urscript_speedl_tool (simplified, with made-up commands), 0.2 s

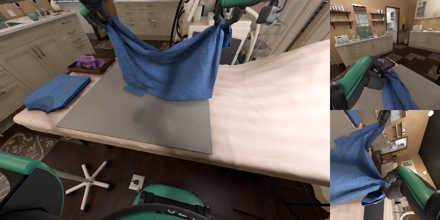R 200 115 480, 13 78 62, -82 -27 51, 2, tips 17 43 122, 21 59 126, 4 59 124, -12 55 122, -28 56 109. L -238 111 575, 13 77 62, 82 27 -51, 2, tips 14 -41 123, 21 -57 125, 4 -59 125, -12 -55 122, -28 -56 109. Base. Head 12 42. Camera 1267, -2 77 64, 100 3 0

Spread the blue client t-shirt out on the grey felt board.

right: speedl(in_tool([-0.018, 0.002, 0.000, -0.01, -0.03, -0.03]), a=5)
right: rq_move(255)
right: set_thumb([0.000, 0.000, 0.000])
right: set_index([0.000, 0.000, 0.000])
right: set_middle([0.000, 0.000, 0.000])
right: set_ring([0.000, 0.000, 0.000])
right: set_little([0.000, 0.000, 0.000])
left: speedl(in_tool([-0.001, -0.006, -0.010, 0.02, 0.01, -0.05]), a=5)
left: rq_move(255)
left: set_thumb([0.000, 0.000, 0.000])
left: set_index([0.000, 0.000, 0.000])
left: set_middle([0.000, 0.000, 0.000])
left: set_ring([0.000, 0.000, 0.000])
left: set_little([0.000, 0.000, 0.000])
set_base([0.000, 0.000, 0.00])
set_head([0.00, 0.00])
